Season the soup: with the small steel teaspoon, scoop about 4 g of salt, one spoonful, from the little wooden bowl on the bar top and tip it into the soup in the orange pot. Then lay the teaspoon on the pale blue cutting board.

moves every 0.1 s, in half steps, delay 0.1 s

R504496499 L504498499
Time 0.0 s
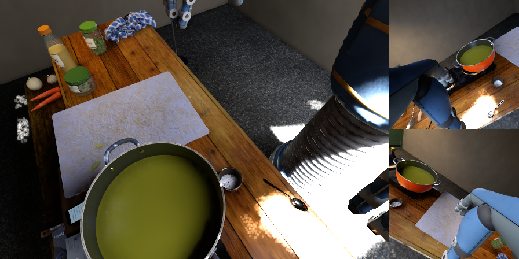C555 R503572402500600500413500450154t526483696i537667699m507668700r478668694e567494524 L570575282500600500587500549153t527517696i537333698m507332700r478331694e701473265

R503500500 L504500499
R503510500e492512489 L504510499e487518498
R503524500e493528490 L504526499e487532498
R504542499e493544490 L504544499e487550498
R504556499e493552490 L504558499e484558498
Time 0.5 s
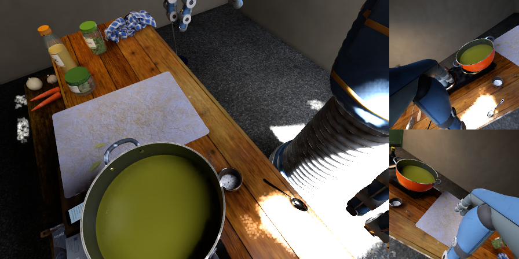C555 R503576402500600500413500450154t526483696i537667699m507668700r478668694e567498524 L570579281500600500587500549153t527517696i537333698m507332700r478331694e701477265

R504564499e492556489 L503564500e484560498
R506560500e493556490 L503562500e484560498
R503554500e493554490 L503556500e487560498
R503548500e493554490 L503550500e489560497
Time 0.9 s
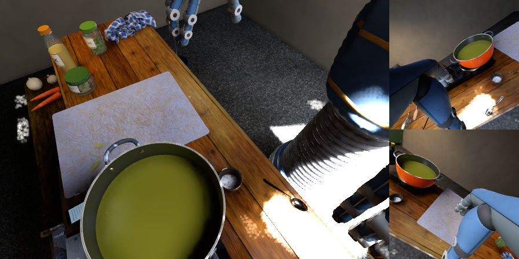C555 R503587402500600500413500450154t526483696i537667699m507668700r478668694e567507524 L570590281500600500587500549153t527517696i537333698m507332700r478331694e700486265

R504548499e493552490 L506548500e490558498
R504550499e493552490 L504550499e490558498
R504552499e493554490 L504552499e487558498
R503550500e493554490 L504552499e487558498
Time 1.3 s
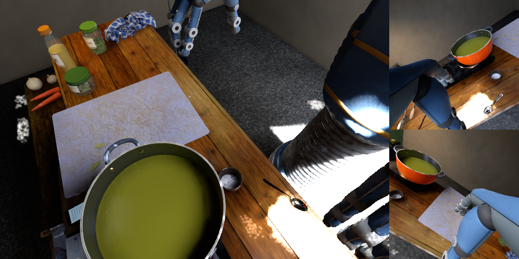C555 R503596402500600500413500450154t526483696i537667699m507668700r478668694e567516524 L570598281500600500587500549153t527517696i537333698m507332700r478331694e700495265

R503550500e493552490 L503550500e487558498
R503548500e493552490 L503550500e487558498
R504550499e493552490 L503550500e487558498
R504544499e495552489 L504546499e490558498
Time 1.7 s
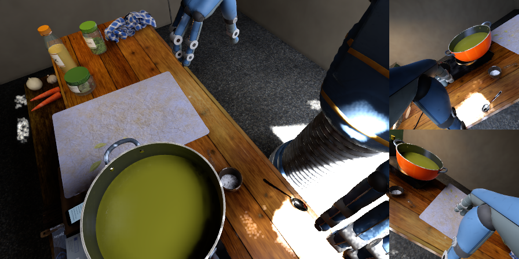C555 R503605402500600500413500450154t526483696i537667699m507668700r478668694e566525524 L570607282500600500587500549153t527517696i537333698m507332700r478331694e700504265

R504534499e496546490 L504536499e493554498
R503518500e496530490 L504520499
hold
hold
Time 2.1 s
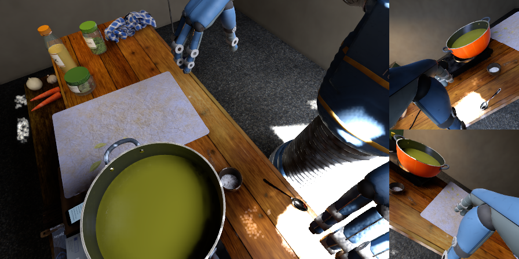C555 R503610402500600500413500450154t526483696i537667699m507668700r478668694e567531524 L570612281500600500587500550153t527517696i537333698m507332700r478331694e701511265

hold
hold
hold
R504498499
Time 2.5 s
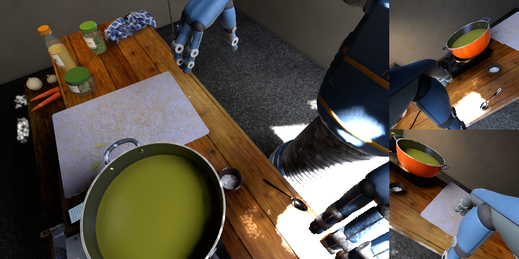C555 R503610402500600500413500450154t526483696i537667699m507668700r478668694e567531524 L570612281500600500587500549153t527517696i537333698m507332700r478331694e701511265

hold
Ri497500500m500480499r500493501
Ri494500499m500438484r500457498
Ri492500499m502413447r502407463
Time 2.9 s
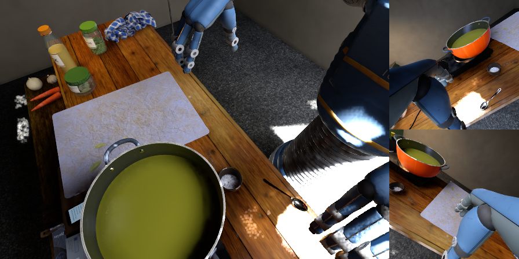C555 R503610402500600500413500450143t526483696i534666698m507637696r478651695e567531524 L570612281500600500587500549153t527517696i537333698m507332700r478331694e701511265

Ri493501499m504433427r503412423
Rm503471444r500455426
Rr501491457
Rm500499493r502500487
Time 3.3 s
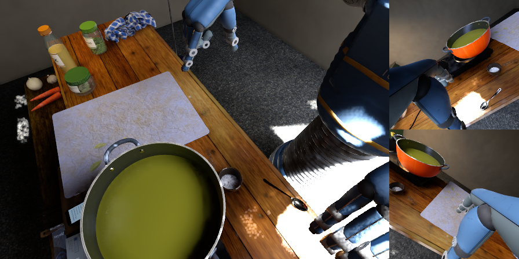C555 R503610402500600500413500451111t526482696i527668697m511570622r480565613e567531524 L570612281500600500587500549153t527517696i537333698m507332700r478331694e701511265

Rr501500494
R503498494t500506502i500493502
R505498482497504500500t500512502i500488503r500500498
R508498462496508498500
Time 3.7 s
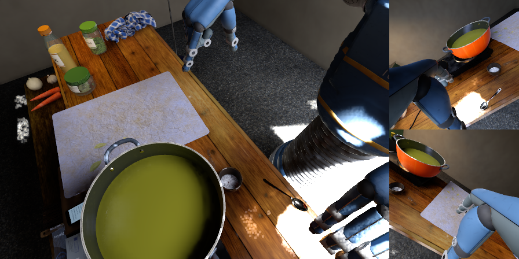C555 R503610401500600500413500451100t527489698i527660700m510570620r482565607e567531523 L570612282500600500587500549153t527517696i537333698m507332700r478331694e701511265

R511498437492514497500t500512500i500487500
R515500414490518496500t500510500i500489500e476464417
R516502396487522495500t500510499i500491499e472462399
R519504384485524495500t500510500i500489500e473462388
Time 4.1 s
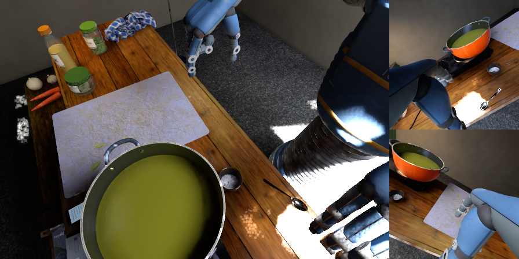C555 R505610389503600495409500459078t527504698i527645700m510570620r482565607e564525512 L570612281500600500587500550153t527517696i537333698m507332700r478331694e701511265

R520506379485526495500t500511500i500490500e476464382
R522506376482526495500t500505500i500495500m500500499r500500499e479468376
R521508375482526498500t500499500m501500500r500499500e480474375
R520512376482528498500t499500500i500498500r500499500e483480372
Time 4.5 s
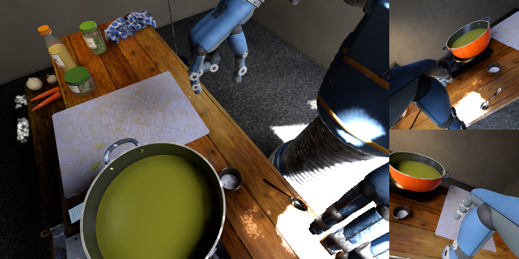C555 R508612368505599486403501474066t527512698i527636700m511570619r482564606e561518493 L570612281500600500587500550153t527517696i537333698m507332700r478331694e701510265

R521514377480528500500t500513500i500486500m500500497r500500497e486486372
R521518377480528500500t500504500i499499500m499500500r500501500e489492370
R521522377480526500500e492498370
R520526379482526501500m500500502r500500502e493504365
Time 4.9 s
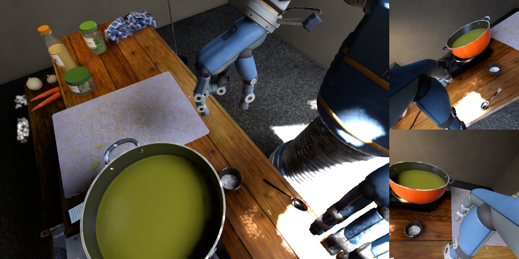C555 R511615346503597475400501490059t526517698i526633700m510570619r482565606e561516472 L570612281500600500587500550153t527517696i537333698m507332700r478331694e701510265

R522532382482526501500e496512366
R521540386480526502500e497520367
R519550390482524504500e497528367
R518558400483522502500e497536375
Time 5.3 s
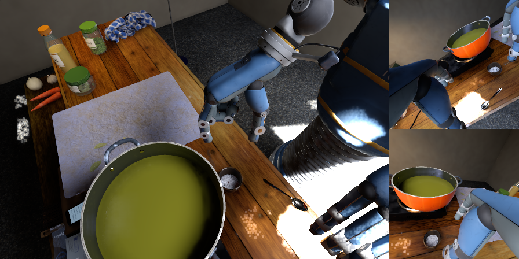C555 R514622326499594466400501505061t527515698i526635700m511570620r482565607e561517450 L571612281500600500587500550153t527517696i537333698m507332700r478331694e701511265

R514564420486516503500e495542391
R511564445489512503500e492542416
R506556472e490538443
R503540489e488530464
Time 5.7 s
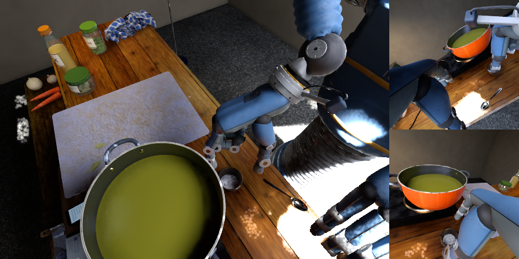C555 R516633313495592461401500514061t527515698i526635700m511570620r482565607e561522435 L571613281500600500587500550153t527517696i537333698m507332700r478331694e701510265

R500522500
L501496504
hold
hold
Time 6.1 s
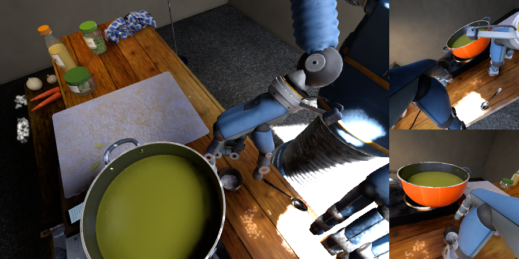C555 R516636313494592460401500514061t527515698i526635700m511570620r482565607e561523433 L571612281500600500587500549153t527517696i537333698m507332700r478331694e701510265

hold
hold
R501496507
R501494507
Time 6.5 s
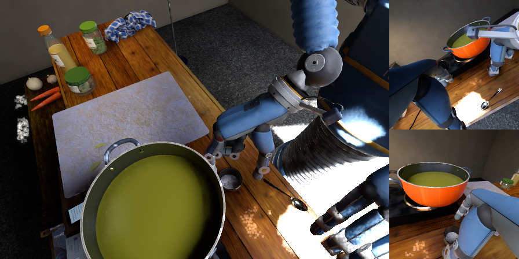C555 R516636313494592460401500514061t527515698i526635700m511570620r482565607e561523434 L571612281500600500587500550153t527517696i537333698m507332700r478331694e701510265

R501494507
hold
hold
R500500503t500501500
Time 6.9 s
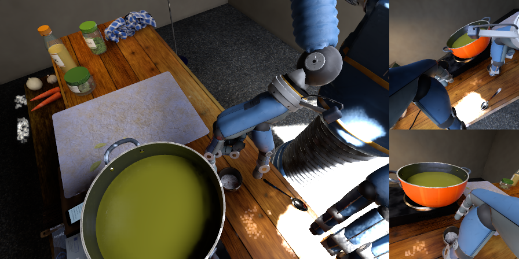C555 R516636313494592460401500514061t527515698i526635700m511570620r482565607e561523434 L571612281500600500587500549153t527517696i537333698m507332700r478331694e701510265

R496512504500502500500t500503500i501498500
R490530504t500513499i501488499m500500497r500500497
R486552505t500502500i500498500m500501500r500500499
R487566504t501514499i501487499m500500497r500500498e476546475
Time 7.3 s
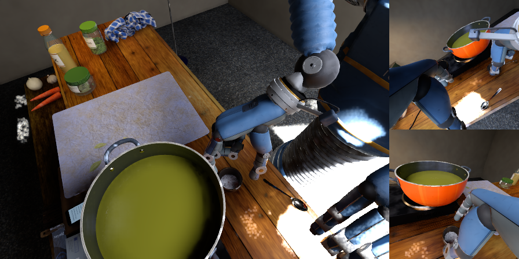C555 R515640313494592461401500514050t527523698i527627699m511570618r482565605e560525432 L571612281500600500587500549153t527517696i537333698m507332700r478331694e701510265

R493566504497500500500t500496500i500503500m500500502r500500502e475548477
R498552504e481540480
R501530504m500500502e488528484
Re493518487
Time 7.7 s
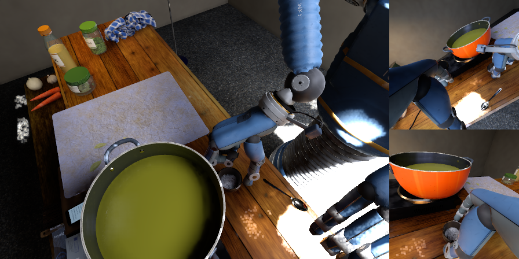C555 R513650313494591460401500514054t527520698i527630699m511570620r482565607e557530430 L570612281500600500587500549153t527517696i537333698m507332700r478331694e701510265

R501500504
hold
hold
hold
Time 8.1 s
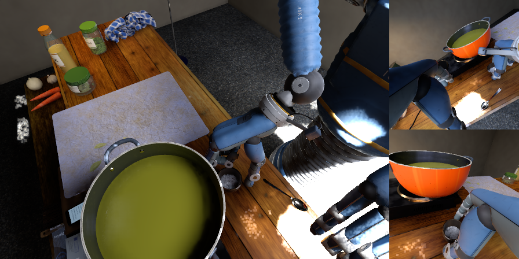C555 R514650314494591460401500514055t527519698i527630699m511570620r482565607e557531430 L571612281500600500587500549153t527517696i537333698m507332700r478331694e701510265

hold
hold
Rt501509495i500495500
Rt501512491
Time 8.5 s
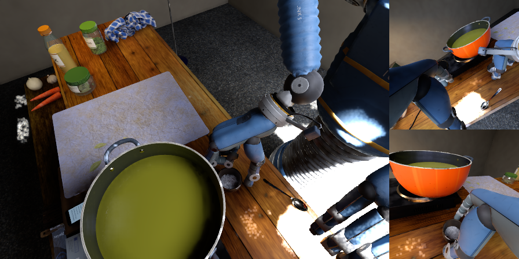C555 R513650314494591460401500514052t527522697i527629699m511570620r482565607e557531430 L571612281500600500587500549153t527517696i537333698m507332700r478331694e701510265

Ri500495500
Rt500501501i500495496
Rt499489508i501493491
Rt499493507i500497501m500500499r500500499
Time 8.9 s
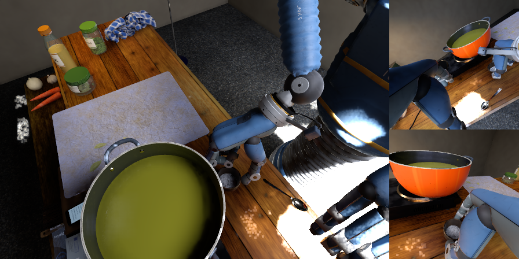C555 R513650314494591460401500514044t527526695i527621695m511570620r482565607e557531430 L571612281500600500587500549153t527517696i537333698m507332700r478331694e701510265

Rt499501503i500496504m500500495r500500496
Rt500514499i502488493m500499495r500500495
Rt500513499m500499495r500500495
Ri502492492m500500495r500500495
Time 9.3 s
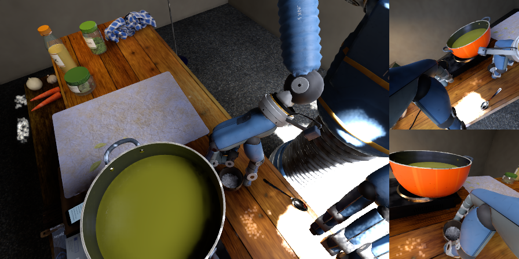C555 R513650314494591460401500514041t526526697i528616691m511569614r482565601e557531430 L571612281500600500587500549153t527517696i537333698m507332700r478331694e701510265

Rt501510499i501494497m500500495r500501495
Ri501494499m500500495r500501496
Rm500500495r500501496
R503492506m500500495r500501496
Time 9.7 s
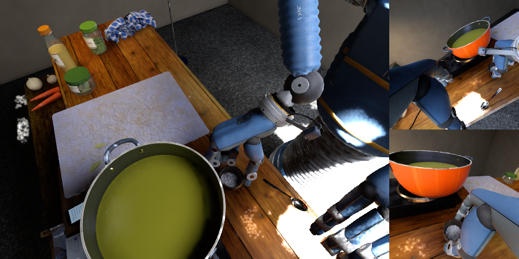C555 R514650314494591460401500514041t526526697i528617690m511570607r482566595e557531430 L571612281500600500587500549153t527517696i537333698m507332700r478331694e701510265

R504482513503496500500m500500495r500501496
R505470523507492499500
R506466533514484500500t502509500m500502497r500502498
R509470541520478500500
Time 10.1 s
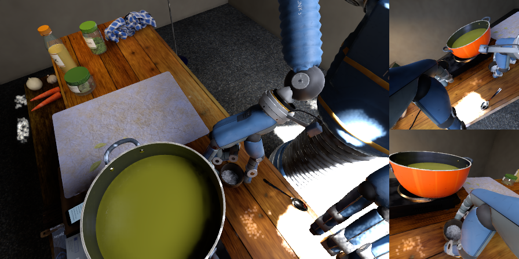C555 R514647316496593462401500511041t526526697i528617690m511570602r482567591e558528433 L571612281500600500587500549153t527517696i537333698m507332700r478331694e701510265

R510480543527472502500
R510488540530470502500
R509492533532468505500
R509494530534468506500e502500496
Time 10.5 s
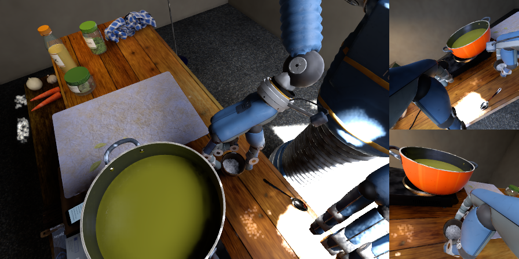C555 R516645323499597477400498493042t527526698i528617690m511572601r482569591e559524437 L571612281500600500587500549153t527517696i537333698m507332700r478331694e701510265

R509494527532466508500
R509492524532466508500
R509494521532468511500
R511494520531468512500
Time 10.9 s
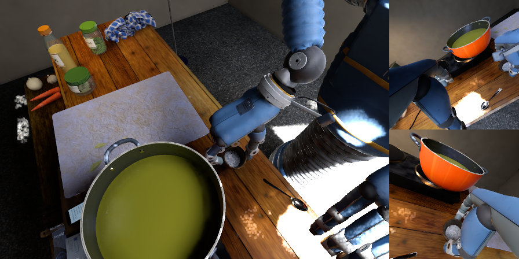C555 R517645328497600496404496473042t527526698i528617690m511572601r482569591e561522436 L571612281500600500587500549153t527517696i537333698m507332700r478331694e701510265

R512496516531468515500
R511496514529468516500
R511496509531468518500e515500464
R510494507529470519500e516500462
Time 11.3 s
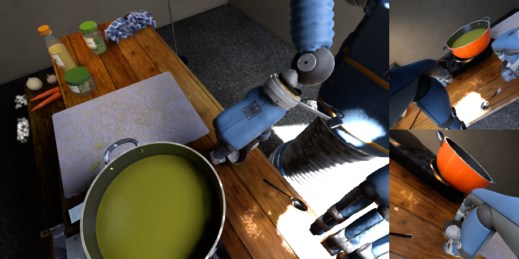C555 R518645331487598513411494455042t527526698i528617690m511572601r482569591e565519432 L571612281500600500587500549153t527517696i537333698m507332700r478331694e701510265

R511494503529470522500e519502457
R508494500528470523500e525500454
R510494499528470523500
R510494499526472525500
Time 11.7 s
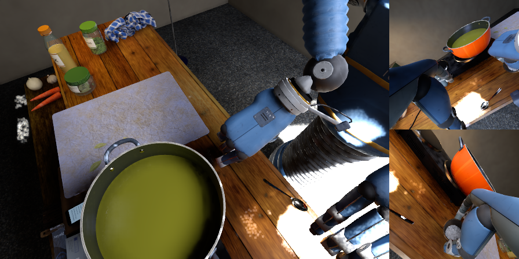C555 R518644332471592525421492439042t527526698i528617690m511572601r482569591e569518426 L571612281500600500587500549153t527517696i537333698m507332700r478331694e701510265

R510494499526472525500
R510494499525474529500
R510494499525474529500
R511492500523476530500
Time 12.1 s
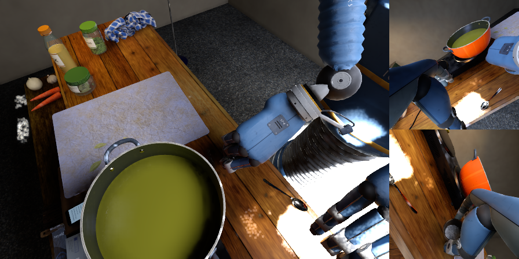C555 R519643331453582532433491426042t527526698i528617690m511572601r482569591e577516418 L571612281500600500587500549153t527517696i537333698m507332700r478331694e701510266

R510492502522478529500t500510499r500501499e535504450
R510490502519480529500e532506453
R508492503518482527500e529510455
R507492504516484526500
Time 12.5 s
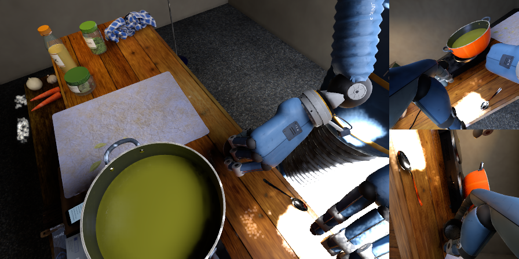C555 R519641331436568534445490417042t527527698i528617690m511572601r481569590e584515411 L571612281500600500587500549153t527517696i537333698m507332700r478331694e701510266

R507492504516486526500
R507490504515488524500e525514457
R507490502514488526500e514520462
R506488503512490524500e508522465
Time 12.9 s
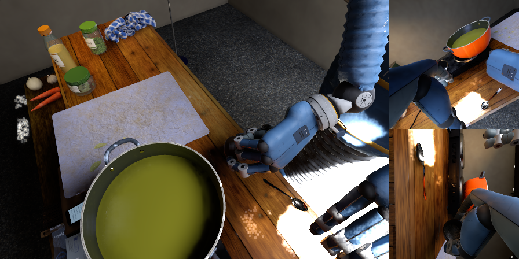C555 R520639331424555534453490412042t527527698i528617690m511572601r481569590e589515405 L571612281500600500587500550153t527517696i537333698m507332700r478331694e701510266

R506492503512492521500
R503492503508494517500
R503494503
R501496504501500501500
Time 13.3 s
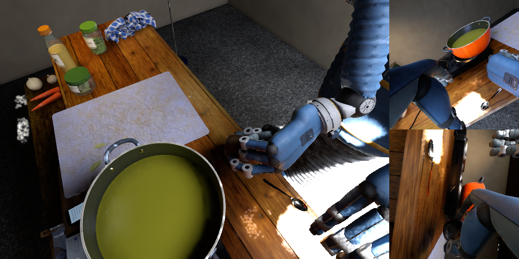C555 R520638331417545533458489410042t527527698i528617690m511572601r481569590e592517401 L571612281500600500587500549153t527517696i537333698m507332700r478331694e701510266

R500500506497502491500
R498502504492506480500
R496506504485508470500
R493506504481512466500
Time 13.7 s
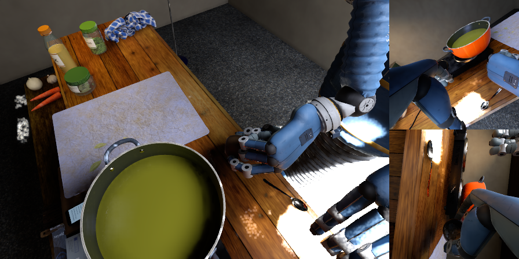C555 R520639331422552534455490411042t527527698i528617690m511572601r481569590e589516405 L571612281500600500587500549153t527517696i537333698m507332700r478331694e701510266

R493506504477514461500
R493506504477516461500
R493504504475516460500
R493502504475518463500e435516565
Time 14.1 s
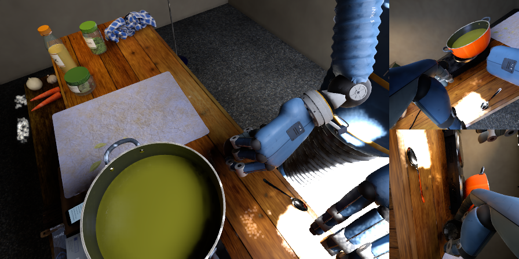C555 R519642331439572532445491417042t527527698i528617690m511572601r481569590e580515415 L570612281500600500587500549153t527517696i537333698m507332700r478331694e701510266

R491500505474518464500
R491500505474520464500
R490500507472522465500
R491500508472522465500
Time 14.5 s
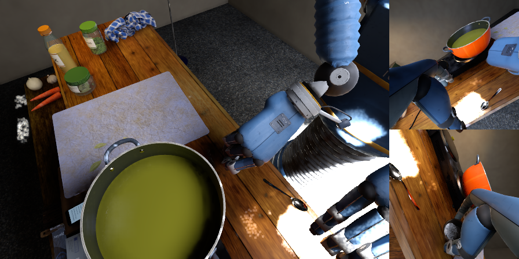C555 R519643332459587527434492425042t527527698i528617690m511572601r481569590e570517426 L571612281500600500587500549153t527517696i537333698m507332700r478331694e701511266

R493500507471522470500
R490498507471524470500
R491498503470524471500e449532548
R489498500468526472500e451536547
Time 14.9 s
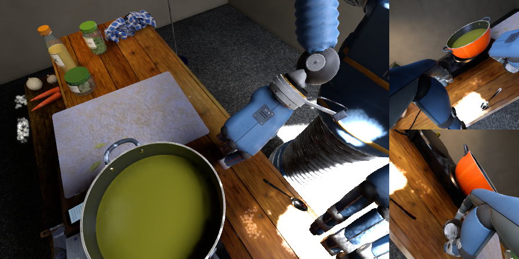C555 R518644331479596516423494436042t527527698i528617690m511572601r481569590e563520436 L571612281500600500587500549153t527517696i537333698m507332700r478331694e701511265

R490498496468526475500e454538541
R487498495468526475500
R490500493468526478500
R489498491468526478500
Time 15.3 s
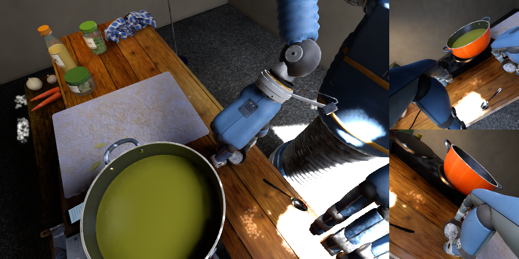C555 R517645329495600500414496449042t527527698i528617690m511572601r481569590e556524444 L571612281500600500587500549153t527517696i537333698m507332700r478331694e701511265

R490498490466526479500
R490500490465528481500
R492504491464528482500
R495508491465528484500
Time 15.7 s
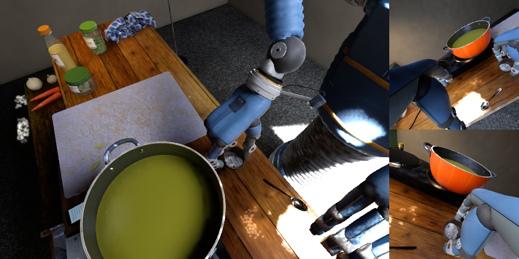C555 R516645326505598480407498464042t527527698i528617690m511572601r481569590e552528450 L571612281500600500587500549153t527517696i537333698m507332700r478331694e701511265

R493512490468524487500e466548522
R496518490473520490500
R496524493479516492500
R499522496485510495500
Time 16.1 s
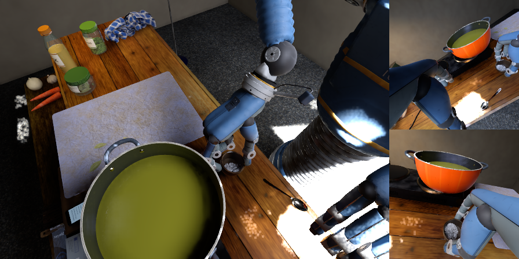C555 R515648323508593464403500477042t527527698i528617690m511572601r481569590e547535454 L570612281500600500587500549153t527517696i537333698m507332700r478331694e701511265

R501514499
hold
hold
hold
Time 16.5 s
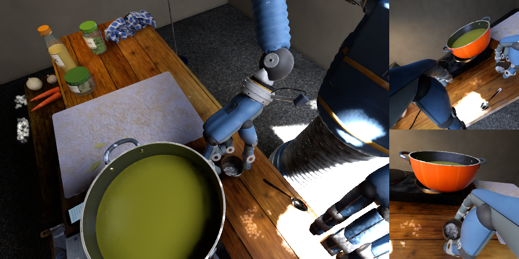C555 R515650322509591460402500479042t527527698i528617690m511572601r481569590e546537454 L570612281500600500587500549153t527517696i537333698m507332700r478331694e701511265

R500498503501502499500t503506500i500495499
R500496503t500502500i500498500
R500482503t500499501i500501501
R500462503t500498501i500502504
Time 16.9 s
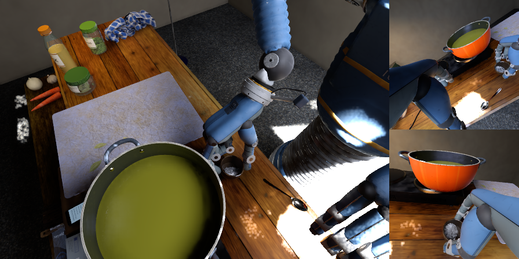C555 R515650322509591460402501480044t527525698i528618691m511572601r481569590e546537454 L570612281500600500587500549153t527517696i537333698m507332700r478331694e701511265

R500438503t500497501i499503507
R501430504t499496500i499503507
R503444503t499491500i499511505m500498508r500497507
Rt500494499i500510502m500499509r500495510
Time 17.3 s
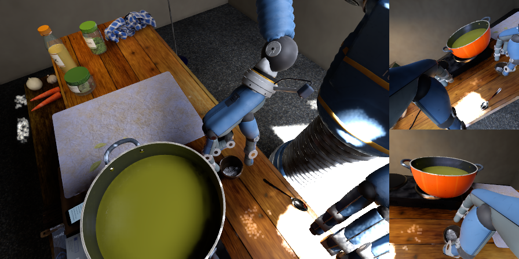C555 R515640322509591460402501480052t526520699i527625699m511571603r482568592e549531456 L571612281500600500587500549153t527517696i537333698m507332700r478331694e701510265

Rt500497499m500500510r500496511
Rm500500510r500499509
R500498503m500500508
Rm500500505r500500503
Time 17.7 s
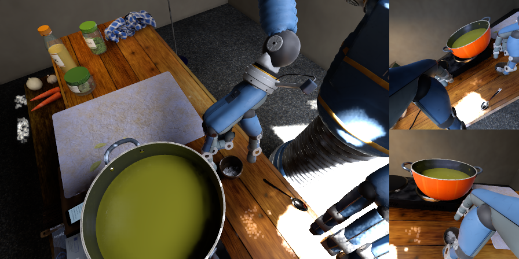C555 R515639322509591461402501480058t526517698i527632700m511570617r482565605e549531456 L570613281500600500587500549153t527517696i537333698m507332700r478331694e701511265

R507494502501498501500t500509499i499492499r500500502
R514490497503494503500t501512494i500488493m500500501
R527486491507486504500t501512491i501488489m500500501
R540484484510478504500t502509487i504488481
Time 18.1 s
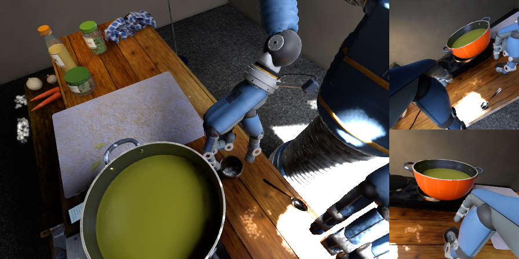C555 R516639321509592462403500477039t527529692i527619692m511570619r482565607e550530456 L571612281500600500587500549153t527517696i537333698m507332700r478331694e701510265

R556484477513470507500t501504493i503489486
R566488473515464510500t500501497i502490493e509494466
R573492469517460512500t501508492i501491499
R577500468517458512500t501512491i501494500
